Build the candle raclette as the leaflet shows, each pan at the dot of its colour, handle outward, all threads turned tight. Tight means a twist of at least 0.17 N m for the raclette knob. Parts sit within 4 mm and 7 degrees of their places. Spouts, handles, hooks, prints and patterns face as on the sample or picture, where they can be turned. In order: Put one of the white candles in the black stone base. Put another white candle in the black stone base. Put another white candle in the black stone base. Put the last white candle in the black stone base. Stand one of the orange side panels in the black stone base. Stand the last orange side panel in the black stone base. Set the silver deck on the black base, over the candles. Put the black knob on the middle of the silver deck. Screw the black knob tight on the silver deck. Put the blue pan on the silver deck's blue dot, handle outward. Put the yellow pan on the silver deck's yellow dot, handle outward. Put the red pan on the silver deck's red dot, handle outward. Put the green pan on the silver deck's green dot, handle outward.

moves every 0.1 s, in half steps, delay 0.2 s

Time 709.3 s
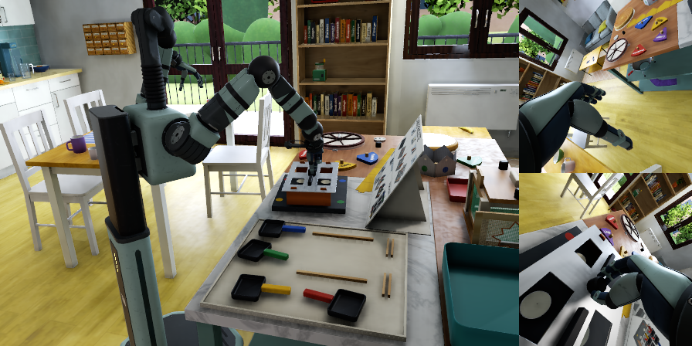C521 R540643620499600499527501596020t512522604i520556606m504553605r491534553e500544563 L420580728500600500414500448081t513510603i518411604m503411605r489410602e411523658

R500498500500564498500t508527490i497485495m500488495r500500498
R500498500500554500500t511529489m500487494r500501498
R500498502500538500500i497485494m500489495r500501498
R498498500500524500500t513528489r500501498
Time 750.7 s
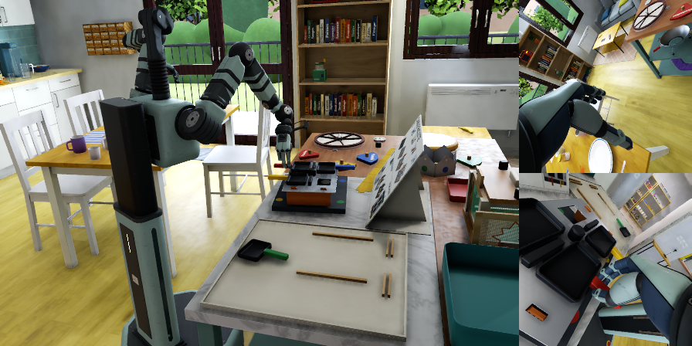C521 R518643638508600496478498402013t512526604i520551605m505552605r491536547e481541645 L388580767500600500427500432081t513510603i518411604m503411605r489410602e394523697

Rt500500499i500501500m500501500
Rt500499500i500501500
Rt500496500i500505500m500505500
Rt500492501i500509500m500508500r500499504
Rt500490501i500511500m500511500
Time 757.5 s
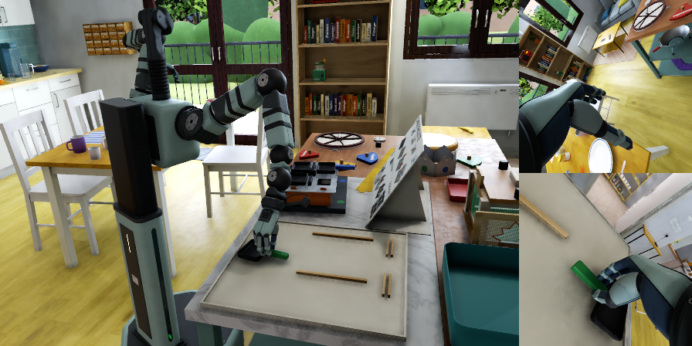C521 R498659513500600500450500414013t513524604i520549606m505550605r491534552e505555577 L388580767500600501427500432081t513510603i518411604m503411605r489410602e394523697

R526438539500496500500
R542444561500494500500r500501498
R553454575500492502500
R558460581500490502500
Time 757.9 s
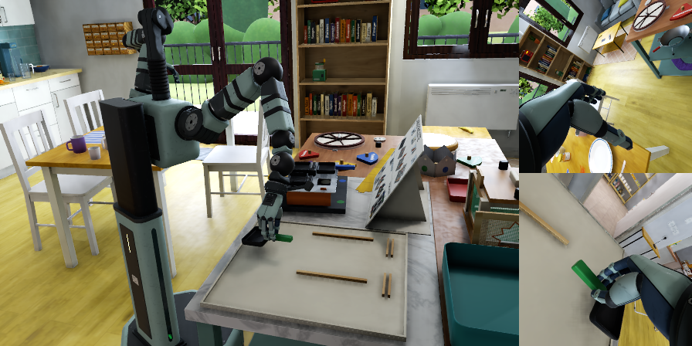C521 R501650517500600500451500413013t513524604i520549606m505550606r491534550e503548584 L388580767500600501427500432081t513510603i518411604m503411605r489410602e394523697

R559464583502490502500r500501498
R559466583502492500500
R560468581502492500500
R557470583502490500500
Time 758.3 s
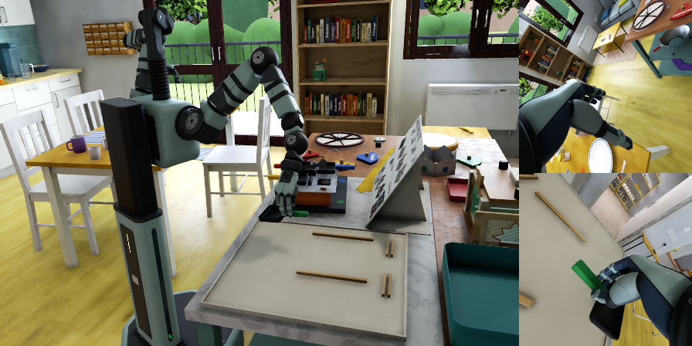C521 R516640537499600500458499409013t513524604i520549606m505550606r491535548e501541600 L388580767500600501427500432081t513510603i518411604m503411605r489410602e394523697

R559472585500490500500
R561472585500490502500
R561474583502490502500
R561476583502492500500
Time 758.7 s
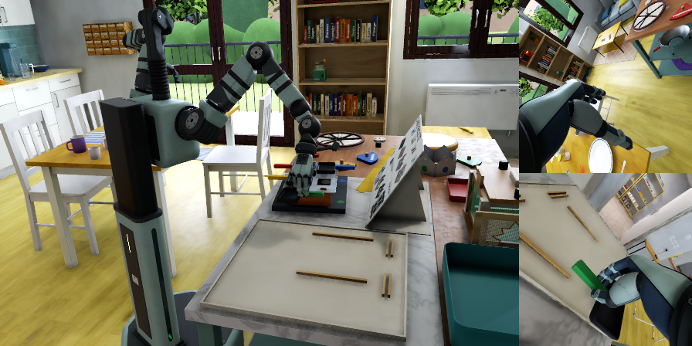C521 R527635553499600500464499407013t513524604i520549606m505550606r491535547e497539613 L388580767500600501427500432081t513510603i518411604m503411605r489410602e394523697

R559478583502492500500
R561484585502490500500
R561492585502490500500
R561498585500490500500
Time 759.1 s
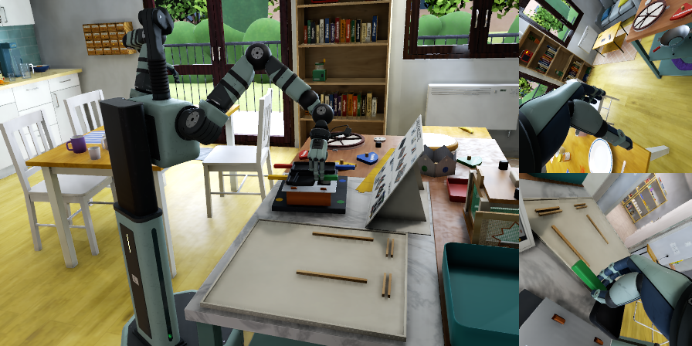C521 R543629574497600500471499404013t513524604i520549606m505550606r491535547e496540623 L388580767500600501427500432081t513510603i518411604m503411605r489410602e394523697

R561504583500490502500
R553516573502492502500
R541526556502494500500
R522530530
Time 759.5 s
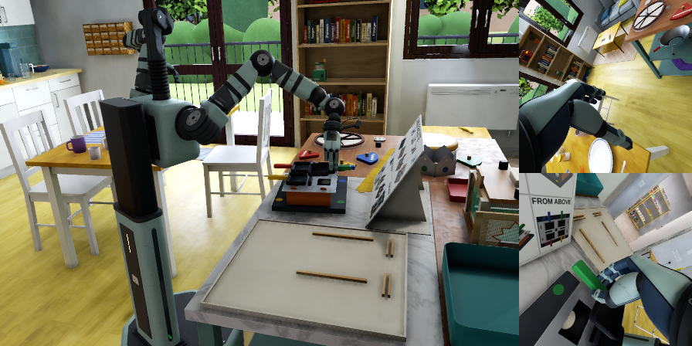C521 R556630593496600499478499402013t513524604i520549606m505550606r491535547e498547631 L388580767500600500427500432081t513510603i518411604m503411605r489410602e394523696

R506526510
R498514500
hold
Rt504521493m499490495r500501499
